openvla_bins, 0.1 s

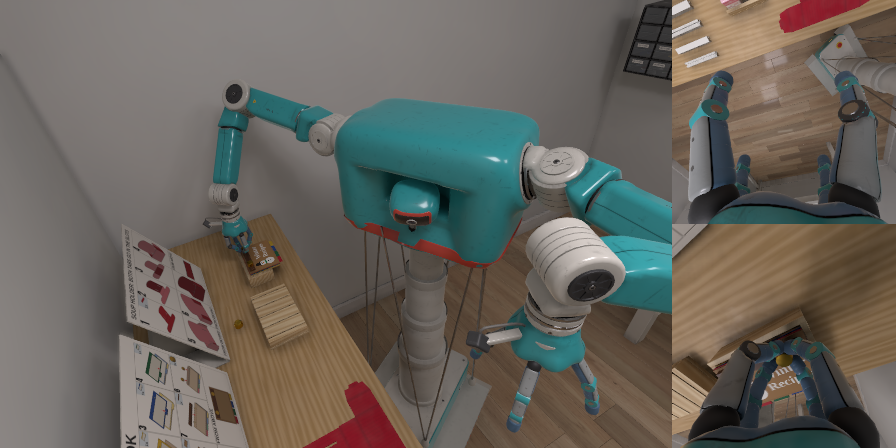R -316 81 1259, 10 80 59, 73 -46 50, 12, tips 0 -8 123, 8 0 123, 0 18 123, -17 0 123. L 264 208 511, 11 80 59, -80 -28 53, 126, tips 0 73 123, 73 0 123, 0 -73 123, -73 0 123. Base. Camera 851, -11 -80 -59

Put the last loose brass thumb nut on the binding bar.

128 127 129 133 164 155 0 128 129 127 128 128 127 128 127 127 129 128 127 128 128 128 128 128 128 255 128 128 128 128 128 128 128 128 128 128 128 128 128 128 128
